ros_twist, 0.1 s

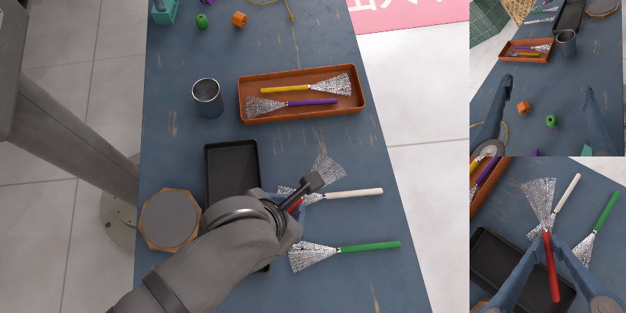R 583 -326 899, 37 27 -89, 60 -80 1, 13. L 423 228 964, 38 -74 -56, -89 -13 -44, 124. Camera 518 -441 1484, -5 38 -93, 98 -14 -11

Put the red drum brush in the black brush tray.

right_twist: {linear: {x: -0.079, y: 0.021, z: -0.002}, angular: {x: -0.03, y: 0.01, z: 0.78}}
right_gripper: {position: 0.000}
left_twist: {linear: {x: 0.000, y: 0.000, z: 0.000}, angular: {x: 0.00, y: 0.00, z: 0.00}}
left_gripper: {position: 0.124}
